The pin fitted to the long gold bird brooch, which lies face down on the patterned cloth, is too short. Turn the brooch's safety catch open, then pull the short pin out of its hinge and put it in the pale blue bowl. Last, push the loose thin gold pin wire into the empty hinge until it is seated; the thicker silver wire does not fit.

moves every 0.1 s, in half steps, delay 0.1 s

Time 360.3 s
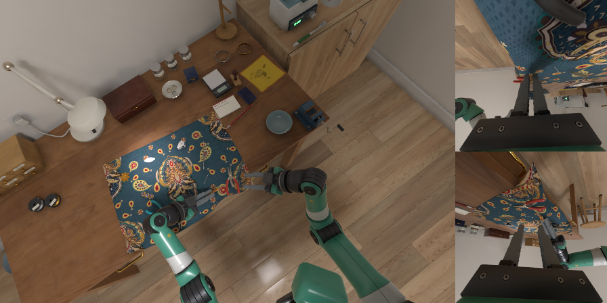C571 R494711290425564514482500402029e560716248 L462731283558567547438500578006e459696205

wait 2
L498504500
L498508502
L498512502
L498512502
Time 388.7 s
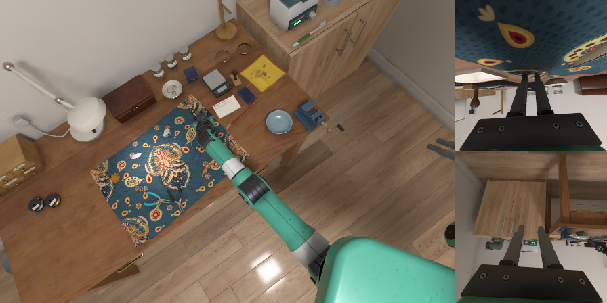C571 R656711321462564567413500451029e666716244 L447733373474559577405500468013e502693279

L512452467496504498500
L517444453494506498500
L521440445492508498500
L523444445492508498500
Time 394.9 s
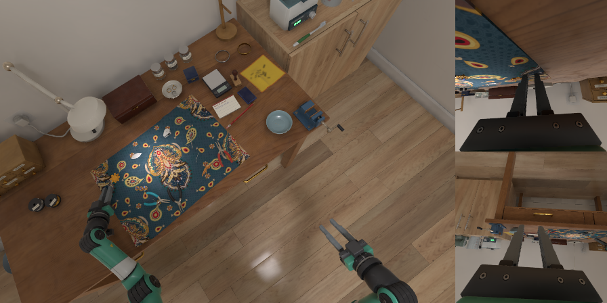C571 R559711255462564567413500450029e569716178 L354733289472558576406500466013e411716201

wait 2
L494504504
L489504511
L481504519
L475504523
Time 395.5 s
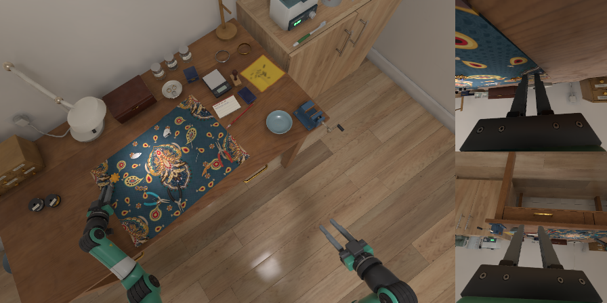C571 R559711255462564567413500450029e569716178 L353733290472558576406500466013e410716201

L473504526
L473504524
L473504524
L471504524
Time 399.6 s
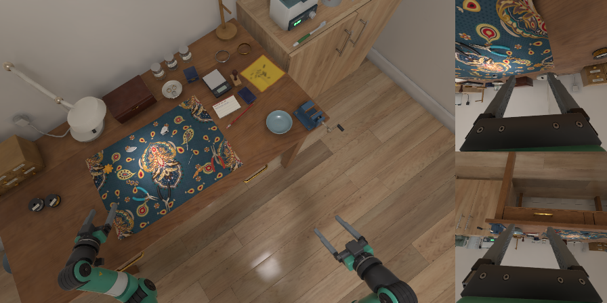C571 R559711255462564567413500450070e569716178 L369708268480564574403500474068e407716198

done
